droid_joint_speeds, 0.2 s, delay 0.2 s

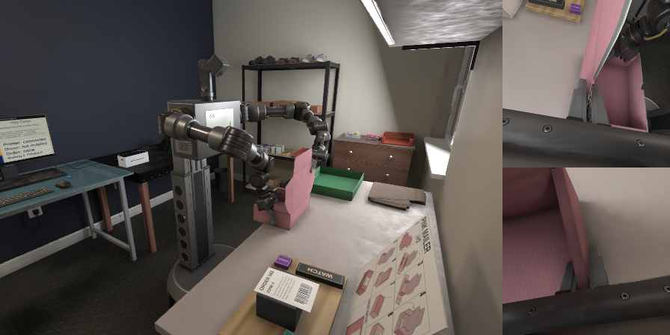R joints 86 7 -121 104 -61 -34 3, 497 -83 784, 38 1 -92, 4 -100 0, 10. L joints 94 45 -111 95 -24 31 -114, 566 151 979, 3 -81 -59, -100 -4 -1, 3. Torso joints 729. Base. Camera 978 -995 1374, -53 79 -31, 83 55 0

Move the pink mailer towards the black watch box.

[0.30, -0.03, 0.06, 0.36, -0.27, 0.13, 0.42, 1.00, 0.14, 0.10, 0.07, 0.15, -0.07, 0.02, 0.12, 1.00, 0.009, 0.000, 0.000, 0.00]
